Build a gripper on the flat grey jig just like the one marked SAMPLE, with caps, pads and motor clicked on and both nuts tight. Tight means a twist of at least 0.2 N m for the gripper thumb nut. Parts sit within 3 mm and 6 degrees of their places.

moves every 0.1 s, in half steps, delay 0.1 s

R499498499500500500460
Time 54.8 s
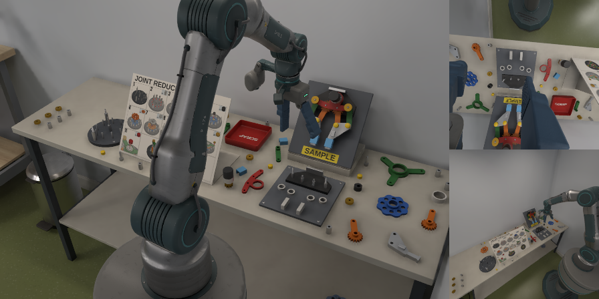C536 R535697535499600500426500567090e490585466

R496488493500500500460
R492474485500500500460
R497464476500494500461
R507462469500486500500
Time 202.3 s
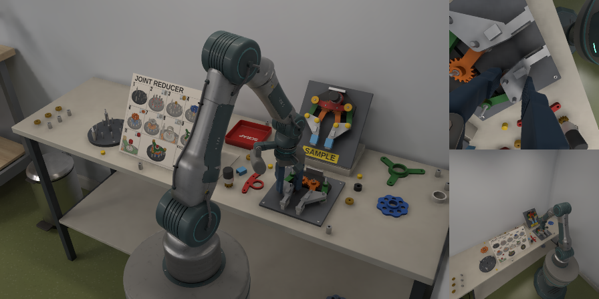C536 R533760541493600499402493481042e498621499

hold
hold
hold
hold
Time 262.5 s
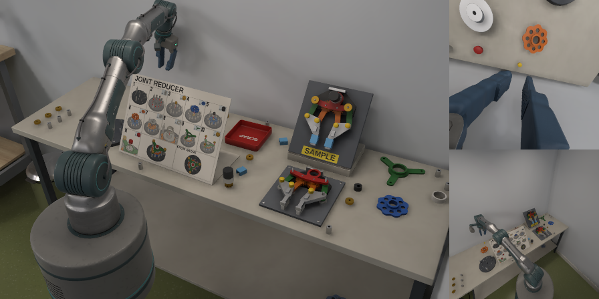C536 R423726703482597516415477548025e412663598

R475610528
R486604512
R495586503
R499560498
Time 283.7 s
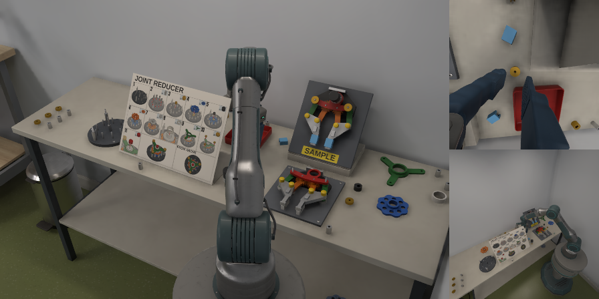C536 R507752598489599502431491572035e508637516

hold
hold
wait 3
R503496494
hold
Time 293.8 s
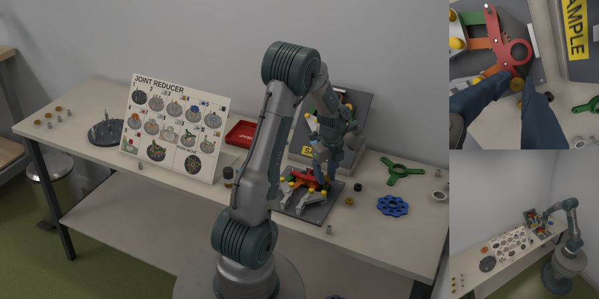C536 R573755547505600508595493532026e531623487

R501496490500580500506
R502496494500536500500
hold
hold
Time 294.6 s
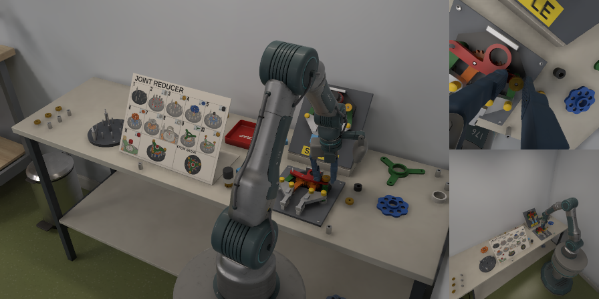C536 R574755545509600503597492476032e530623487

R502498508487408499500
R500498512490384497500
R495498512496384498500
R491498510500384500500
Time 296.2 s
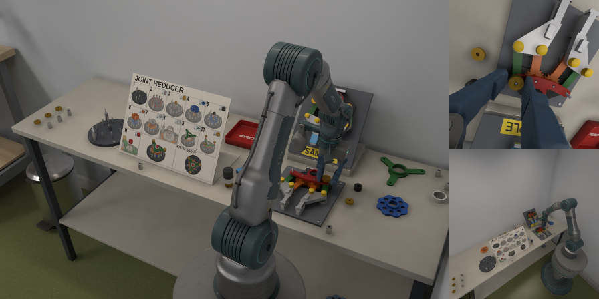C536 R566755547491600503408491537032e532625489

R499498482498386502500
R503498482500384502500
R506500483500384500500
R511498485500384500500
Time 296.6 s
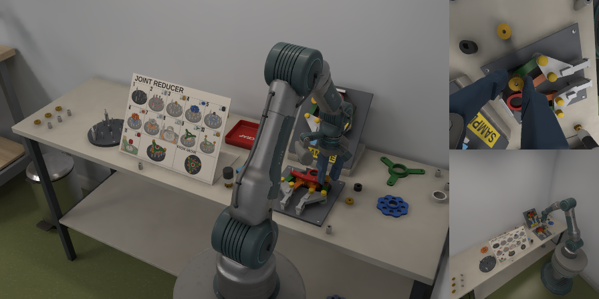C536 R566755544490599496410489457032e533625490

R511498489498384499500
R513498491500384500500
R513498495500384500500
R516498497500386500500
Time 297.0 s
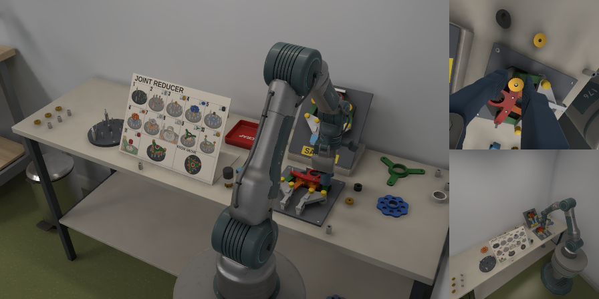C536 R569755542496599490471490405032e532625491

R514498501500386498500
R513498506500384498500
R510498508500392500500
R506498506500430500500
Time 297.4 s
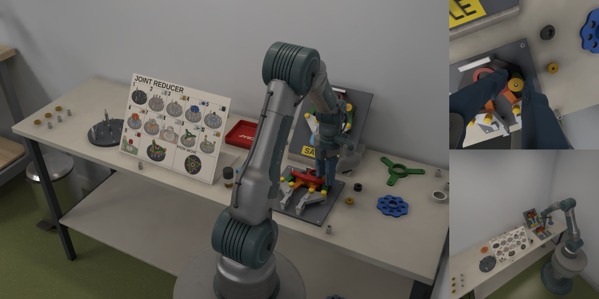C536 R572755542505600492559490420032e531625490

R502498501500472500468
R497498500
hold
R499498498
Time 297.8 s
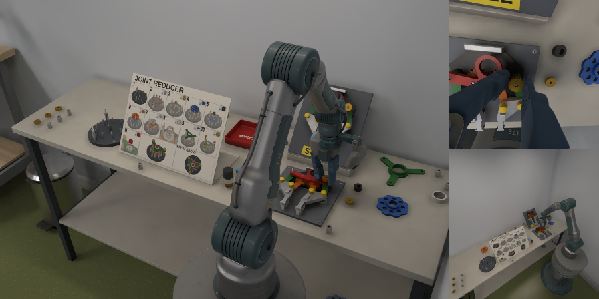C536 R573755543506600493575490434027e531625490

hold
hold
R495498494501550499500
R489498491501600499500
R485500492500624500500
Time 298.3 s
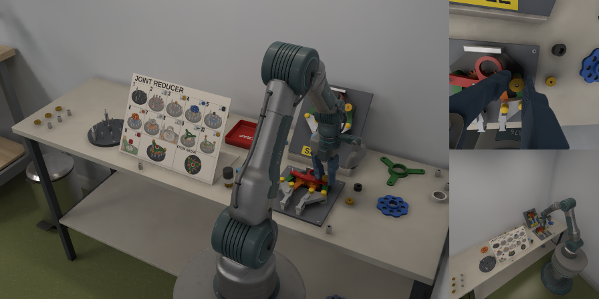C536 R572755543506600492566490426026e531625491

R485498494500624500500
R484498497500624500500
R484498501500624500500
R485498504500624502500
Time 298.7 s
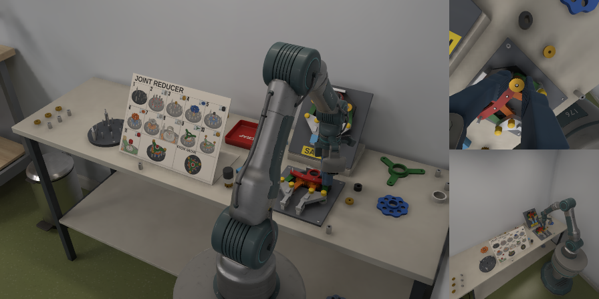C536 R569755542499599490484490402026e532625491

R486498508501624502500
R491498511500624500500
R493498513500624500500
R496498514500624500500
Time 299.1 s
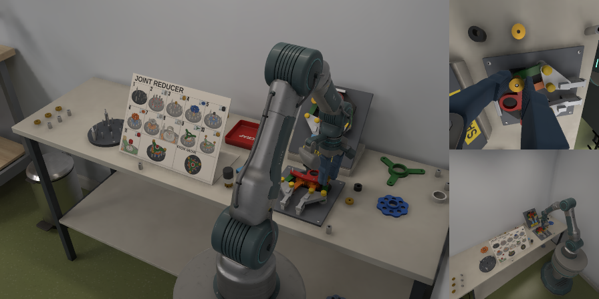C536 R567755543491599494414490451026e533626490

R500498515502624501500
R503498514502624498500
R508498513502624498500
R511498511502624499500
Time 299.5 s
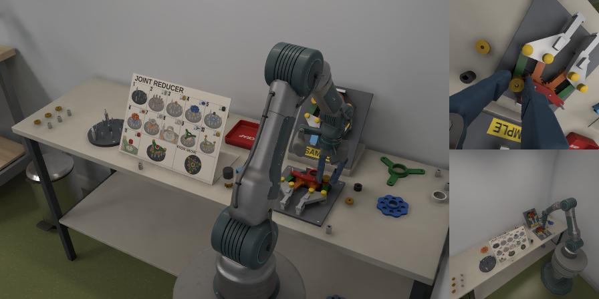C536 R566755546491600502407490536026e533625489

R514498510503624501500
R516498507501624499500
R517498503501624498500
R517498499503624499500
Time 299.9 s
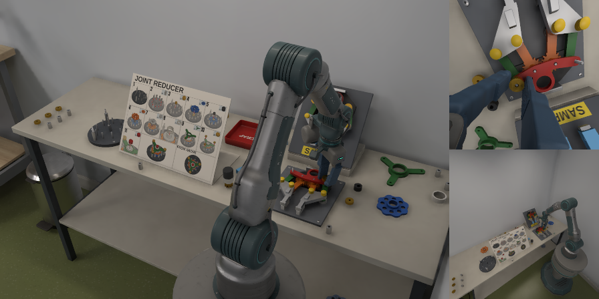C536 R568755549496600508469491595026e532624488

R517498496502624498500
R515498492502622498500
R513498489502622499500
R512498485502624499500
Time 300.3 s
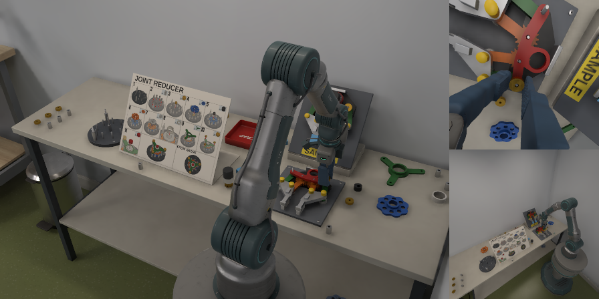C536 R572756548504600507554492584026e531624488

R510498484500624497500
R506498483499624497500
R502498484501616498510
R499498488500576498506
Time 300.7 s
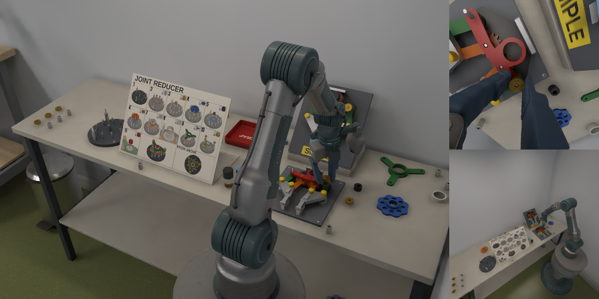C536 R573756546509600500600491501026e530624489

hold
R499498496
R500498498500500500500
hold
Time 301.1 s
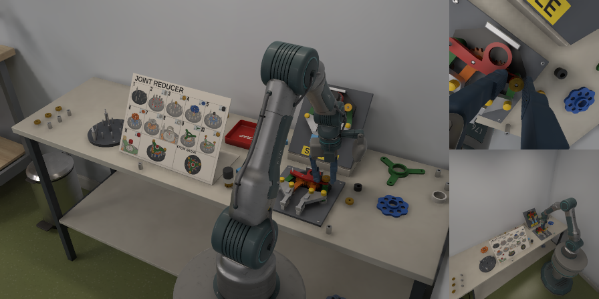C536 R573756545509600498597491478032e530624490

hold
hold
R501496504500454500500
R502496510500408500500
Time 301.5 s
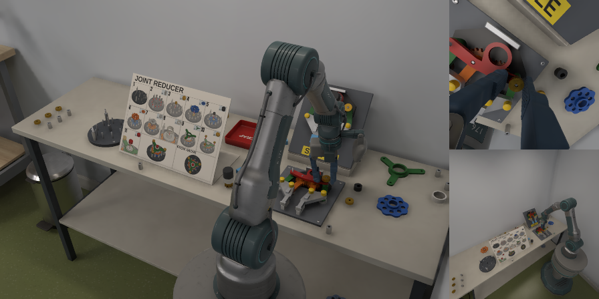C536 R574756545509600498598491480032e530624490

R499496512500384500500
R495498514500384500500
R490498512500384500500
R488498509500384500500
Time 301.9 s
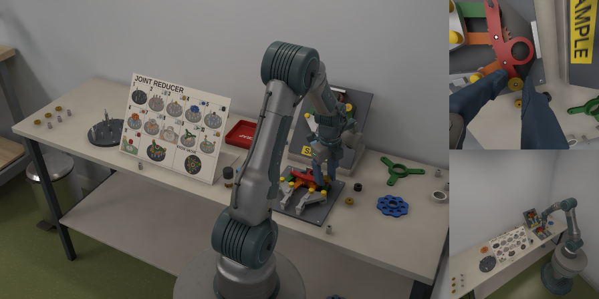C536 R573755548507600505576491565032e531624489

R486498507500382500500
R484498505501382502500
R483498501501384502500
R485496497500384502500
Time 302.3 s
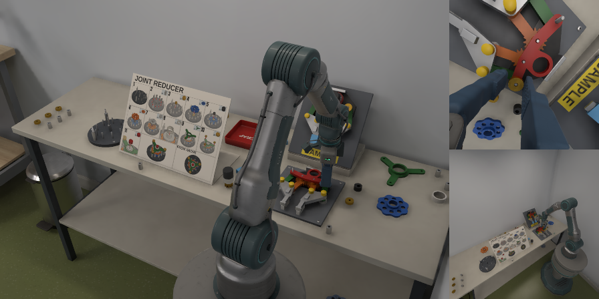C536 R570756549501600509513491599032e531624488

R486496494500384500500
R485498491500384500500
R485498489500384500500
R487498487499384502500
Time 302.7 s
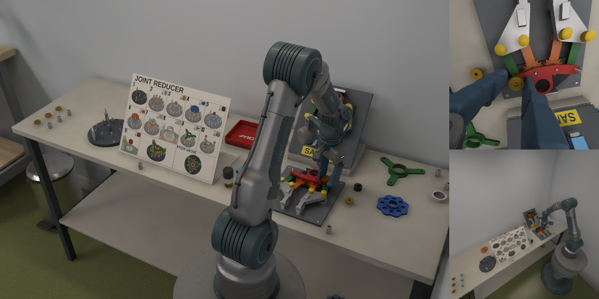C536 R567755548494600507436491576032e532624488

R492498486499384501500
R497498483498384501500
R498496482501384502500
R499498482500384502500
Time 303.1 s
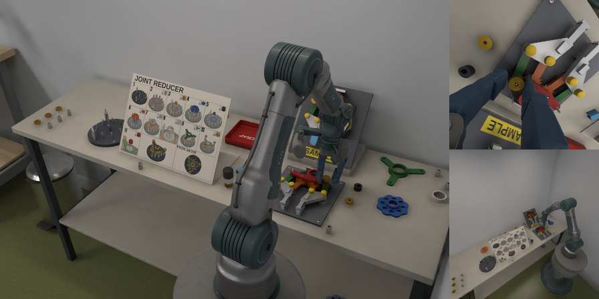C536 R566755545490600499401490494032e533625490

R503498482500384500500
R506498485498384499500
R509498487498384499500
R512498489500384500500
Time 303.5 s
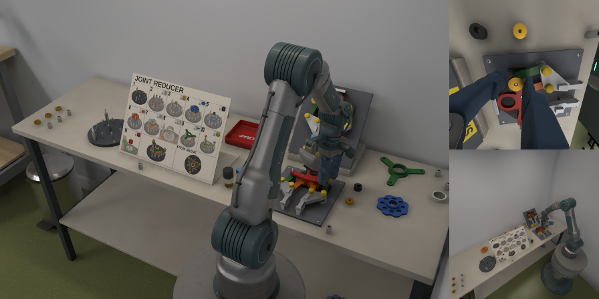C536 R567755542494599492437490423032e532625491

R514498492500384500500
R515496495500384500500
R516496498500384500500
R514498501500384500500
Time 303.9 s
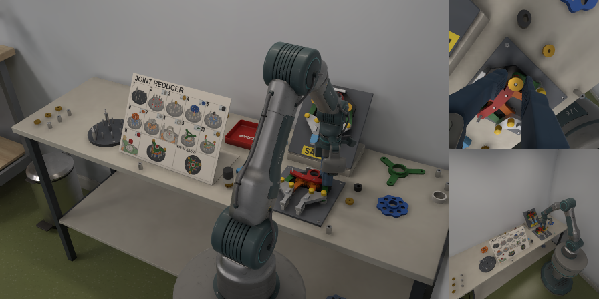C536 R571755541500600490515490402032e532625490

R513498506500384498500
R510498508501392498500
R506496506500430500500
R500498503500472500468
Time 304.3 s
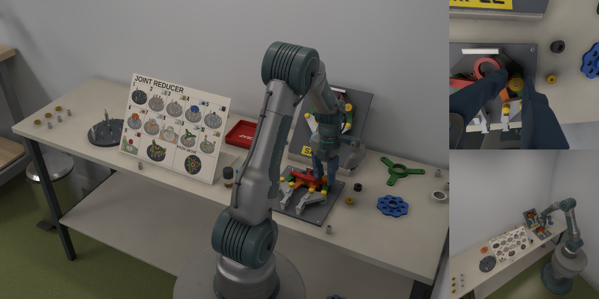C536 R573755543506600493573490433032e531625490

hold
R499498498
hold
hold
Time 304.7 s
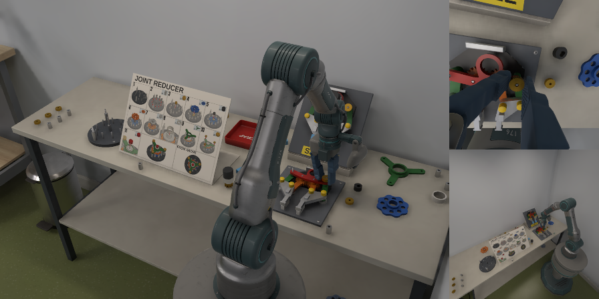C536 R573755543507600493577490437026e531625490

hold
R495498494502546499500
R490498490502592499500
R487498490500616500500
R485498493499616502500
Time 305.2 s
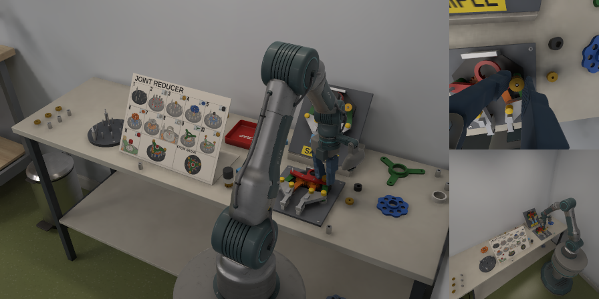C536 R572755542505600492554490416026e531625490

R486498497500616500500
R486498500500616500500
R486498503500616500500
R487498505500616500500
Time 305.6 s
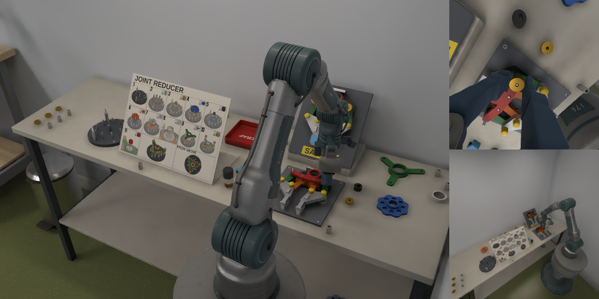C536 R569755542498599490474490404026e532626491

R488498508502616499500
R490498510503616500500
R493498512502616501500
R498498512500616500500
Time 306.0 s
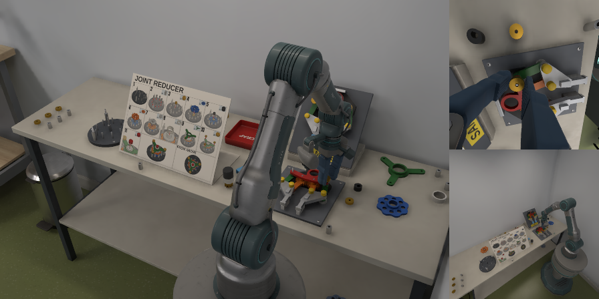C536 R567755544492600495412490454026e533625490

R501498513500616500500
R503498512502616500500
R506498513502616500500
R509498512502616499500
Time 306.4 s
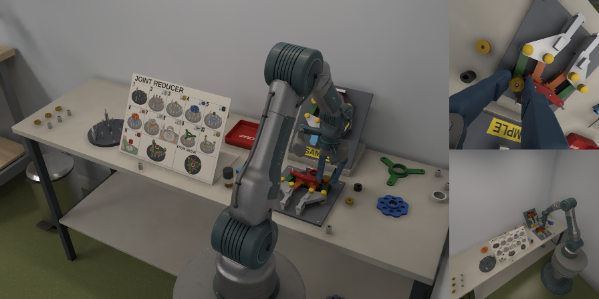C536 R566755546491600502407490534026e533625489

R511498510502614499500
R513498507501614499500
R515498503501616498500
R515498500501616498500
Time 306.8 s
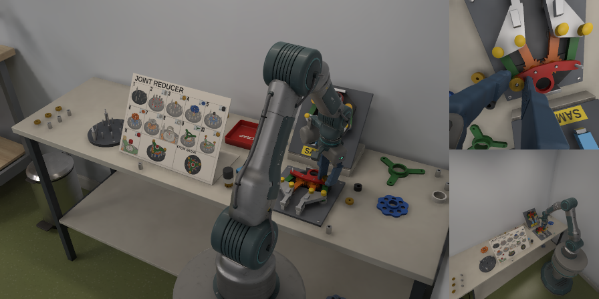C536 R568755548496600508462491592026e532624488

R515498497502616498500
R516498496502616498500
R515498493502616500500
R513498490502614499500
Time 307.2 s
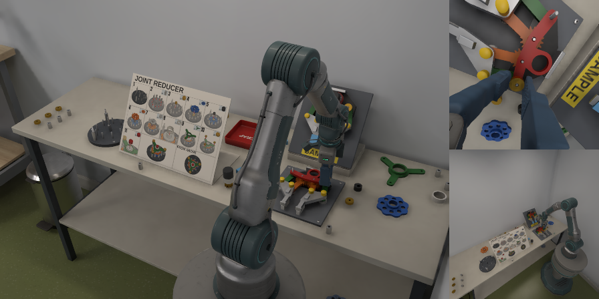C536 R571756548504600507552492585026e531624488

R510498487502616499500
R508498485500616497500
R504498484499616497500
R503498484501608498510
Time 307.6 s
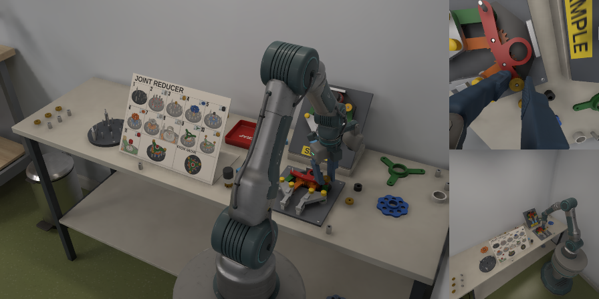C536 R573756546508600503595492530026e530624489

R501498488500570498506
R499498494500528498500
hold
hold
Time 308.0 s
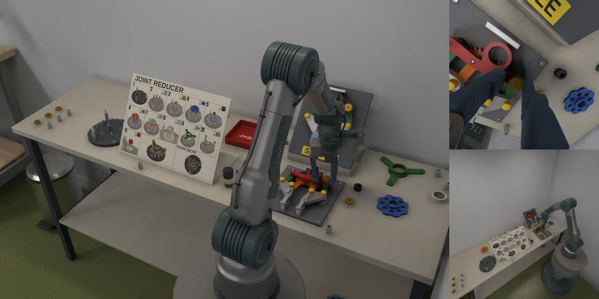C536 R574756545509600498597491478032e530624490

R500498498
hold
hold
R501498504500454500500
R502498510500408500500
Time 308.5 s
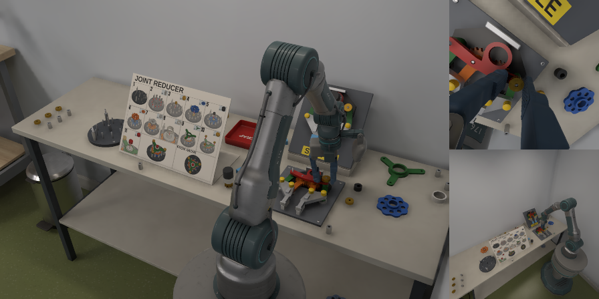C536 R574756545509600498598490481032e530624490

R499496514500386500500
R495496514500384500500
R492498512500382500500
R488498509500384500500
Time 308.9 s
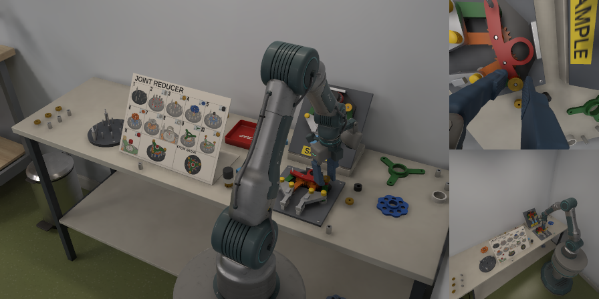C536 R573756548508600505581491557032e530624489

R486498507499384501500
R484496505501384502500
R483498501501384502500
R483498498500384502500
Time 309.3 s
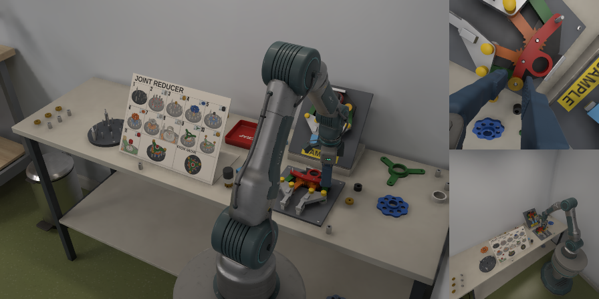C536 R570756549501600509513491599032e531624488

R484498494500382500500
R485498491500382500500
R488496488500384500500
R490498486499384502500
